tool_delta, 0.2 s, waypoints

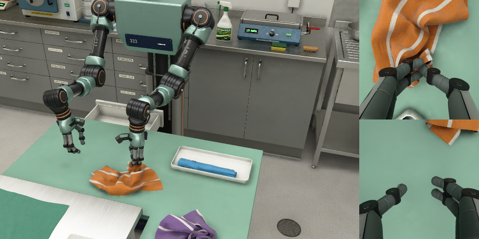R -410 964 1265, 26 96 -3, -28 5 -96, 40, tips 0 -29 146, 12 28 146, -12 28 147. L -168 968 1168, -10 99 -10, -40 5 91, 0, tips 0 9 144, 12 0 147, -12 -2 145. Base. Camera 1884, 1 55 84, 100 -1 0

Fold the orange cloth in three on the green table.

R500500500500500500501t500499500i500500500m500500500 L500500497500503510500t500478487i500520489m500516491 B500500500
